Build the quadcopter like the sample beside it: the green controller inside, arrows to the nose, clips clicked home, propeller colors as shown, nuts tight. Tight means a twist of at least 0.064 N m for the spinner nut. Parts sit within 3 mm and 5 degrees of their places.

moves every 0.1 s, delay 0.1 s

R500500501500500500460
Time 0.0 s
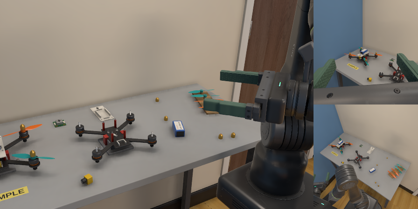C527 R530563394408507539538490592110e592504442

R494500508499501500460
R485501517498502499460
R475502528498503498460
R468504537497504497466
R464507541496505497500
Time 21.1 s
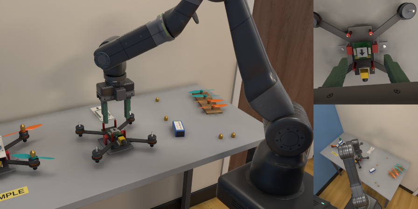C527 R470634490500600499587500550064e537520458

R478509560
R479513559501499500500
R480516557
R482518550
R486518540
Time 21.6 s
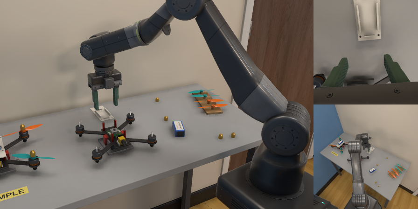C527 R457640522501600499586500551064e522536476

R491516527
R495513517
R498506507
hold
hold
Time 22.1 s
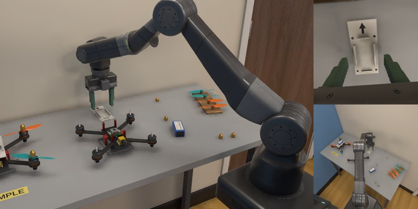C527 R452648536501600499586500551064e516547484

hold
hold
R501506499
R501513498500499501500
R501514498
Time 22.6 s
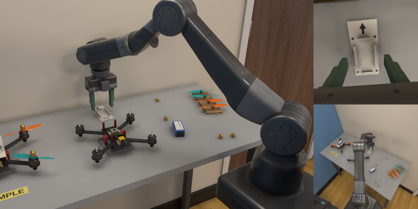C527 R452650536501600499586500551064e516548484

R502511499
R502508499
R502505499
hold
R501499500
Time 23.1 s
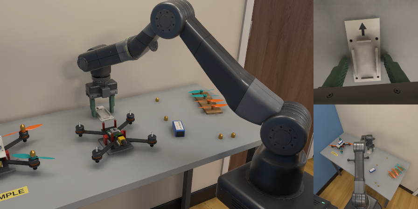C527 R452655535500600499585500552064e514550485

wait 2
R501499500500500500460
R501499500500500500460
R501499500500500500460
hold
R501499499500500500460
R501499499500500500490
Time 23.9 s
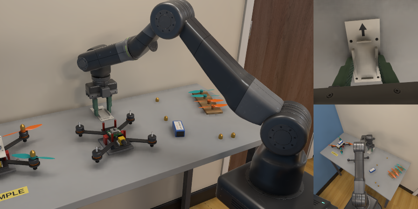C527 R452655535500600499586500552042e514550485

R501498500500500501490
R502492500500500501490
R502485499500502500500
R503476493500510500500
R505470487500521500500
R508470480500534500500
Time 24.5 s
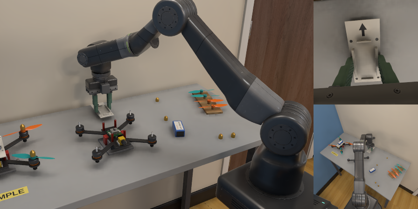C527 R452650534500600499589501546042e516546484

R509475475500544499500
R510480473500549499500
R510485473500550500500
R510488474500549500500
R510489474499549500500
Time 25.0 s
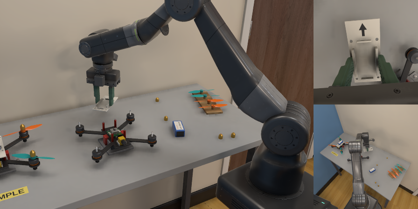C527 R457637521499600500595501468042e524534474

R509491474499550500500
R509492474500550500500
R510493474500549500500
R510494475499549500500
R510495475499549500500
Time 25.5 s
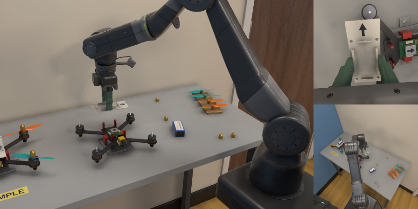C527 R462633507499600501530501405042e530526466

R510497474500548500500
R510498474500548500500
R510499474499548500500
R509501477499544500500
R508504480500537500500
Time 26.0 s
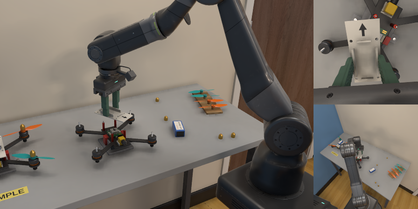C527 R467632493500600500442500418042e536521459

R506508485500526500500
R504510490500515500500
R503507496499507500500
R502502499
hold
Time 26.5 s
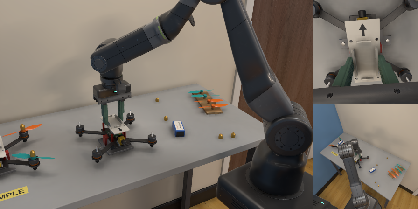C527 R469636486500600500414500450042e536521456

R501499500
R501499500501500500500
R501501499
R502502499501500501500
R502504499
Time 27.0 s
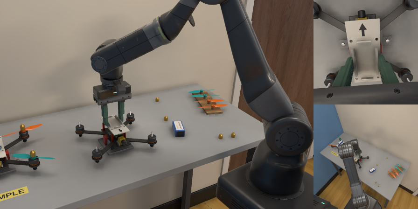C527 R469636486500600501413500450042e536521456

R501504500
R501504500
R501504500
R501504500
R501505500
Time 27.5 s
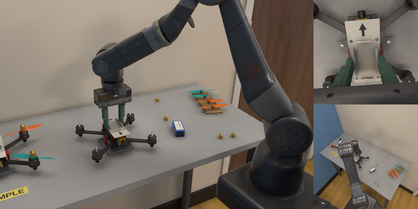C527 R469639486500600501413500450042e535521456

R501508500
R501510500
R501512500
R501514500
R501514500
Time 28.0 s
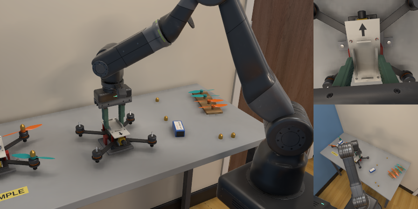C527 R469639486500600501413500450042e534522456

hold
hold
R499500501
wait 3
R501499500
hold
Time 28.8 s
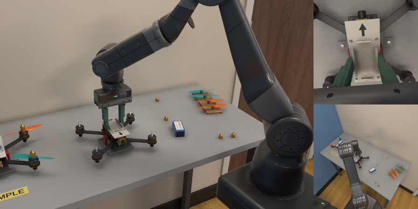C527 R469639486500600501413500450042e535522456

hold
hold
R501500500500500500514
hold
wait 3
R501499500
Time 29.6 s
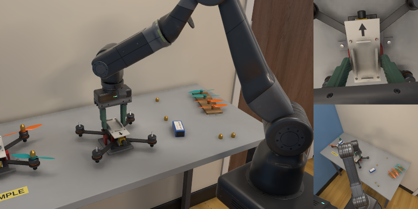C527 R469639486500600501413500450056e535521456

R501497500
R501492500
R505486501501497498500
R517481505503483492500
R529480508505468485500
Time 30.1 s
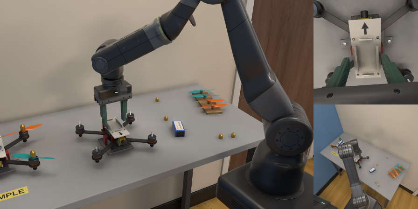C527 R471635487503600503416504446056e536520455

R535486511506459481500
R537493513507455478500
R538498515507454477500
R537500515507454477500
R536502515508453478500
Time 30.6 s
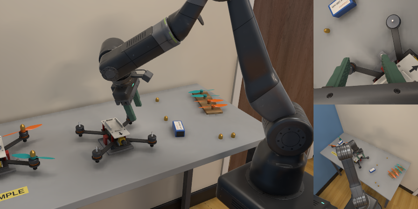C527 R489630494528592528488533406056e539518452

R535503515508453478500
R534505515508454478500
R533507515507454478500
R531508515507455478500
R530509514507457479500
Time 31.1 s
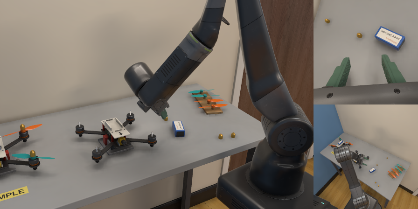C527 R508633503521573565576530442056e544516449

R528511512506461481500
R525512510505465484500
R521513508504472488500
R517514506503480491500
R513513504502487494500
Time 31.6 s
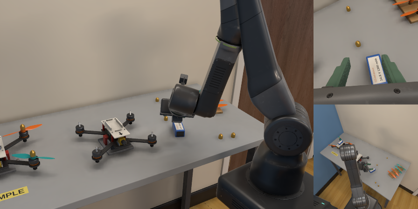C527 R521640508495563578600505503056e547515458

R509511503501492497500
R505506501
hold
R500499500
hold
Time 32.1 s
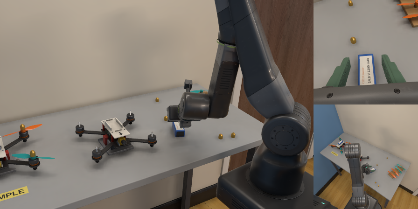C527 R524644509489562578599500513056e544518466

hold
R500501500
R500507500
R500513500
R500514499
R501512499
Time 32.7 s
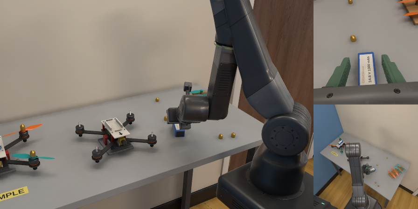C527 R524647509489562578599500513056e540521468

R501509499
R501506500
hold
hold
hold
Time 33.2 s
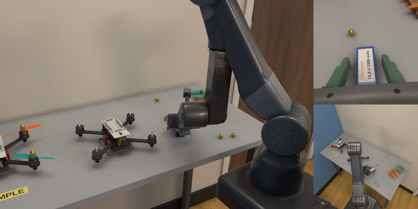C527 R524651509490562578599500513056e535525471

R501499500500500500460
R501500500500500500460
R500500500500500500460
R500499500500500500460
R501499500500500500490
R501499499500500500490
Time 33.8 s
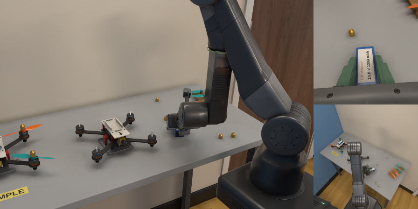C527 R524651509490562578599500513033e535525471

R501496499500500500490
R501489500
R497480498500499500500
R488471495501498500500
R475467491501495500500
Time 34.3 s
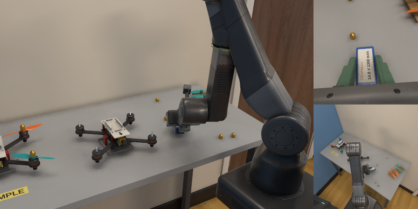C527 R523647509489562578599500514033e540520467

R459467485500492500500
R448470481500490501500
R443476480500488501500
R441482479500487500500
R439486479501487500500
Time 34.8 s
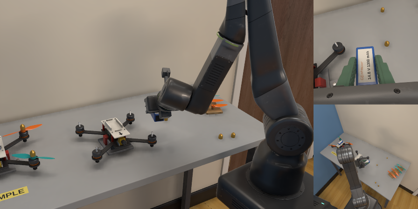C527 R501631500477562575596500529033e551512452

R442491479501488500500
R449497482500489501500
R461502486500492501500
R475507491500495501500
R488508495500497500500
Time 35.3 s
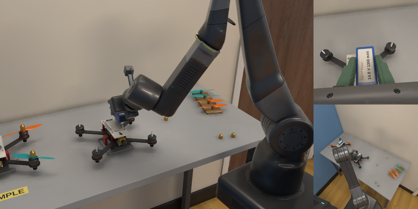C527 R472627489463561570588500547033e543516447

R497504499
hold
hold
hold
R501500501499500500500
R501502501
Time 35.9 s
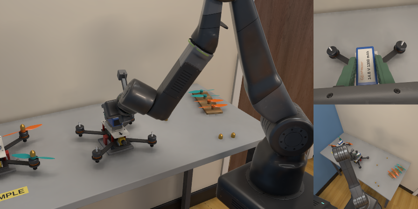C527 R468630488461561568587500550033e540518447

R502503501499500500500
R502504500
R502504500
R501505500
R501506500
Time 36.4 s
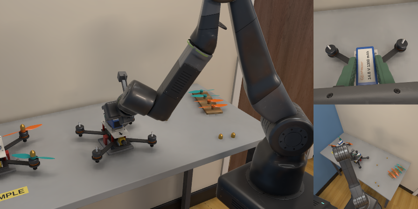C527 R468632488461563568587500550033e539518447

R502507500
R502507500
R501509501
R501510501
R501509501
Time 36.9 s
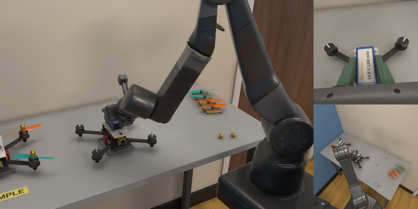C527 R468634488460562568587500550033e536520448

R501511501
R501514501
R501515501
R499500501500500500500
R500501501499500499500
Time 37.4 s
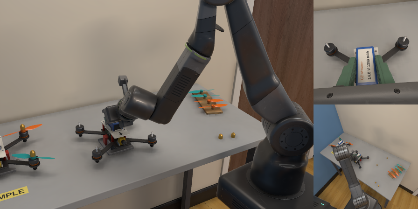C527 R468634488460561568587500550033e536520448

hold
hold
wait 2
R501499500500500500500
hold
hold
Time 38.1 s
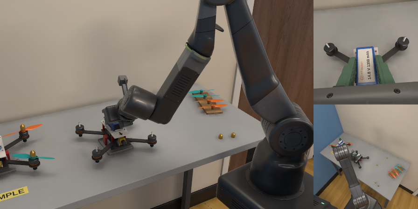C527 R468634488460561568587500550033e536520448

hold
hold
R501500501500500500513
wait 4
R501499500
R501495500499500500500
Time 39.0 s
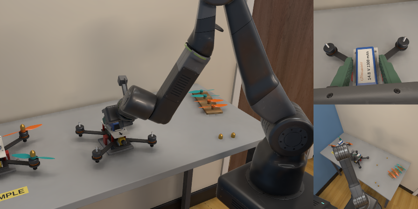C527 R468634488461561568587500550046e536520448

R501487500498500499500
R509484505496507503500
R521487515492519509500
R531493523489531514500
R537497527486540517500
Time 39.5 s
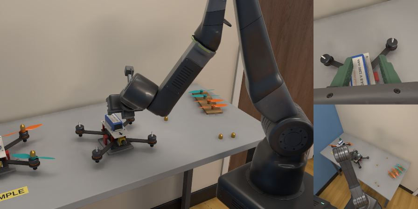C527 R476628494471566570596516525046e544516448

R539500528485544519500
R539502527486545519500
R537503525487546518500
R536503523487547518500
R535503522488547518500
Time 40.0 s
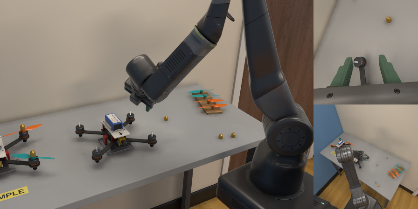C527 R493629507500578562575541448046e548514451

R534504521489547517500
R532504520489547516500
R530504519489547516500
R529504518489548515500
R528503518489548515500
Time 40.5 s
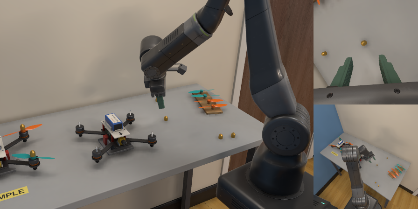C527 R511632519517593533490535407046e553513460

R527504518489547514500
R526504518488547513500
R525504518488547513500
R525503518487547513500
R525503518486547513500
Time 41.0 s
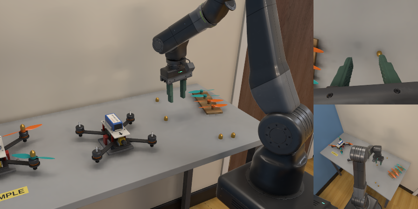C527 R525634529505600498413504450046e559513472

R524503520485547512500
R523503521484546512500
R523504521484545513500
R524503522483545513500
R525503524481545514500
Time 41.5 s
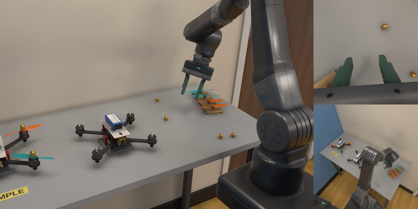C527 R537636541469593479410479539046e569516487

R525504525480544515500
R526505527480543516500
R527505528481540516500
R527506527482535516500
R523507523486527513500
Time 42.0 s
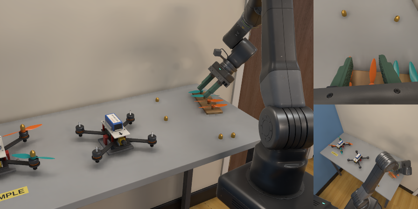C527 R551639556430570488474490596046e585522504

R518508517492517508500
R511506510496509504500
R505503503
hold
hold
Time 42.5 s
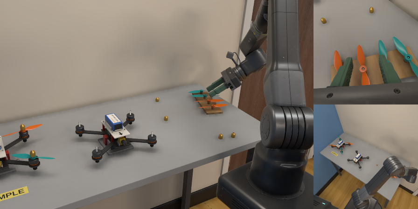C527 R558642563421561497497500600046e594528512

R499499499
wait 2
R498499498
hold
R499499498
hold
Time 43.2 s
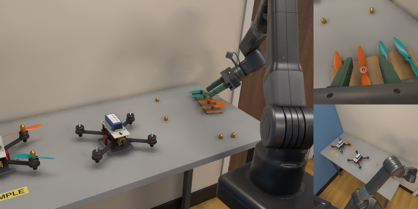C527 R558642563421561497497500600046e594528512

hold
R499506496500498500488
R499513494500496500500
R499514495501497501500
R499511496501498501500
R500508497
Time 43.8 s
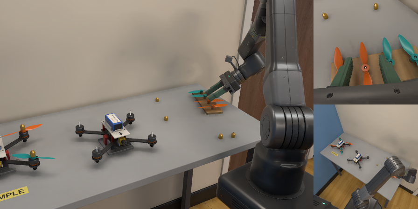C527 R557647562421561495493500600043e594531515

R500505499
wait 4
R500499498500500500475
hold
hold
hold
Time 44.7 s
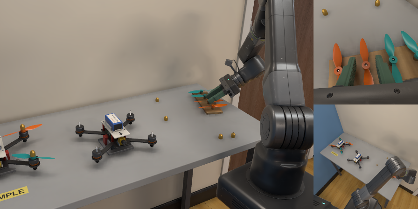C527 R557649561421561494492500600034e594533517

hold
hold
R499498499
R499493499
R498486498
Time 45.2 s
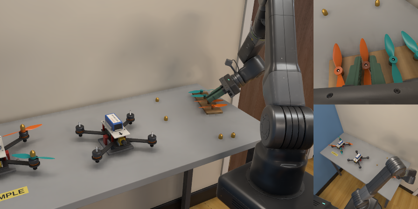C527 R557649561421561494492500600014e594533517

R489479492500499500500
R476475484500497500500
R461477475500495500500
R450481470500494500500
R445484467500494500500
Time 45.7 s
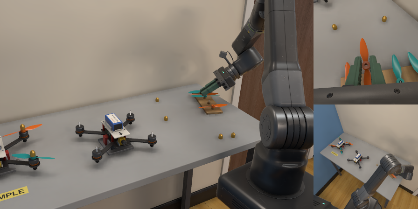C527 R548639555421561491488500599014e588525508

R445487466500494500500
R445490465500493501500
R445492465500493501500
R445493466500493500500
R445495466500493500500
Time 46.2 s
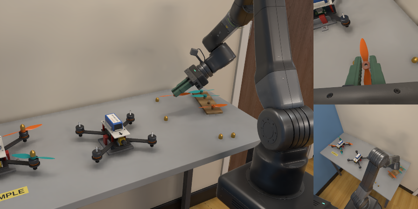C527 R517633537423561481476500597014e574519496

R445497466500494501500
R446499466500494501500
R451501469500494500500
R458504474500495500500
R471507483500497501500
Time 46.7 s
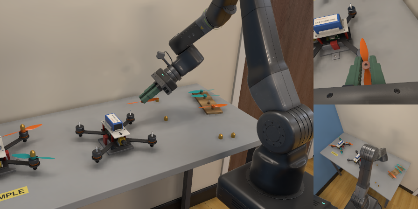C527 R488632518426561472464500593014e559519487

R483509489500498501500
R493506495
hold
R502498500500500500500
hold
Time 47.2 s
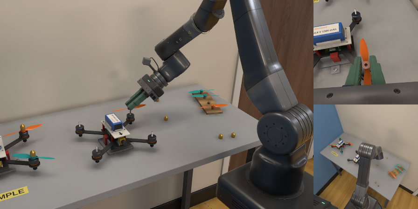C527 R479635512427561469461500592014e553521487

hold
R501501499
R502503499
R501504499
R501504499
